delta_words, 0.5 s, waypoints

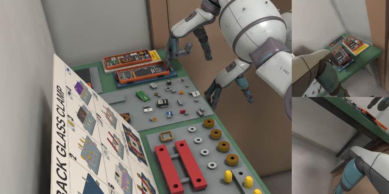R 227 730 1050, 9 100 2, -99 9 -4, 119, tips 21 -14 152, 30 130 154, 6 130 154. L 76 510 1001, 0 100 0, 99 0 13, 75, tips 22 10 153, 22 -118 155, 9 -55 93. Base. Camera 1407, -6 54 84, 99 11 0

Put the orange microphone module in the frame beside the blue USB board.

R right 0t500500500i500500500m500500500 L left 8 up 7 near 23 cw 18 close 29t499479500i501521488m500500500 B500500500
